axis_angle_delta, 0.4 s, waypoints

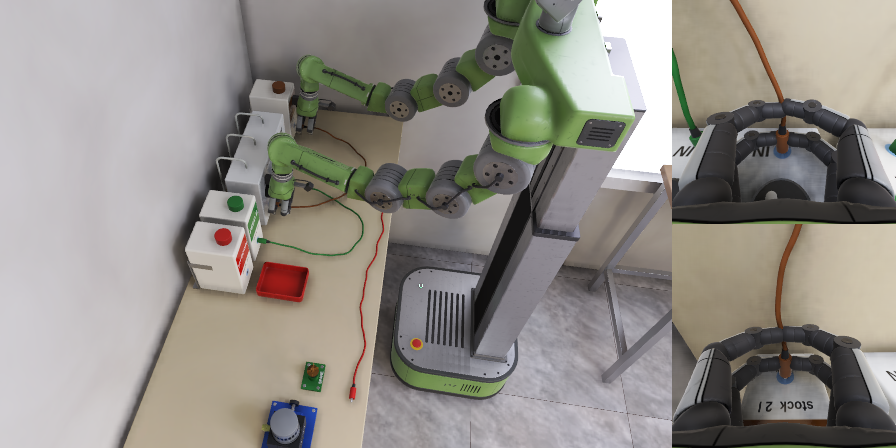R 626 -332 32, 11 0 -99, -1 100 0, 0, tips 18 -5 129, 18 3 130, -18 12 129, -18 -11 129. L 628 26 32, 10 0 -99, 2 100 0, 0, tips 22 4 129, 18 -4 130, -18 -13 131, -18 10 130. Base. Camera 292 981 1242, 11 -60 -79, -99 -17 -1

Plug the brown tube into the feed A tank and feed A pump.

right position: 1.9 0.0 0.8; rotation: 0.08 -0.97 -0.23 0.8; thumb: 0.0 2.5 -2.4; index: 0.0 -3.6 -4.1; middle: 0.0 -3.9 -3.8; ring: 0.0 3.7 -3.6
left position: 1.7 0.0 0.7; rotation: -0.02 -0.99 -0.11 0.8; thumb: -0.4 -2.6 -2.6; index: 0.0 3.8 -4.2; middle: 0.0 4.1 -4.1; ring: 0.0 -3.9 -3.8
base: 0.0 0.0 0.0
